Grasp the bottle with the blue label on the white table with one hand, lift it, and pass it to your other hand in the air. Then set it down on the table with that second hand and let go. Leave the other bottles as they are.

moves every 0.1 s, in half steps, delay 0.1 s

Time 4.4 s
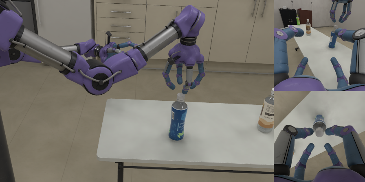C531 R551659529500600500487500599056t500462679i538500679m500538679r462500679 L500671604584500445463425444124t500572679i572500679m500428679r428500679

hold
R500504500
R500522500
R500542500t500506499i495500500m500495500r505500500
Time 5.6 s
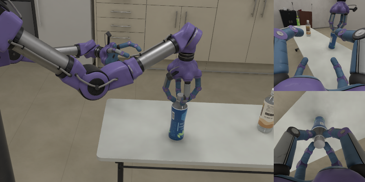C531 R552674529500600500487500599034t500473677i526500676m500526676r474500676 L500671604584500445463426444124t500572679i572500679m500428679r428500679

hold
Rt500505500i497500501m500497501r503500501
Rt500506500i495500500m500495500r505500500
Rt500506500i495500500m500495500r505500500
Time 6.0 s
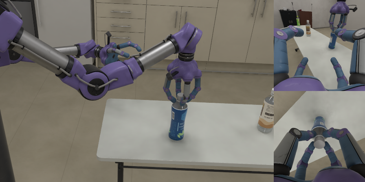C531 R552675529500600500487500599031t500475679i526500679m500526679r474500679 L500671604584500445463426444124t500572679i572500679m500428679r428500679

Rt500505500i494500500m500494500r506500500
Rt500506500i495500500m500494500r506500500
Rt500501500i497500500m500499500r506500500
Rt500504498i494500497m500494497r505500497
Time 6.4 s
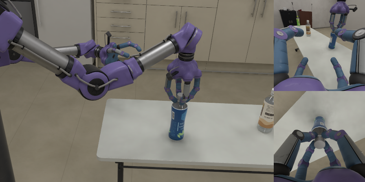C531 R552674529500600500487500599024t500479680i522500680m500523680r479500680 L500671604584500445463426444124t500572679i572500679m500428679r428500679

Rt500509494i486500492m500486492r512500492
Rt500515492i479500488m500479488r519500488
Rt500515492i479500488m500478488r521500488
Rt500514492m500479488
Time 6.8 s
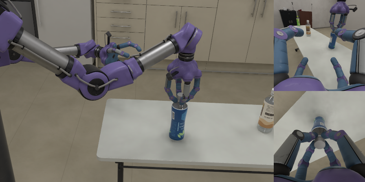C531 R552675529500600500487500599021t500481679i521500679m500522679r479500679 L500671604584500445463426444124t500572679i572500679m500428679r428500679

hold
Rr520500489
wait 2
R498484502
R497466507
R493452519
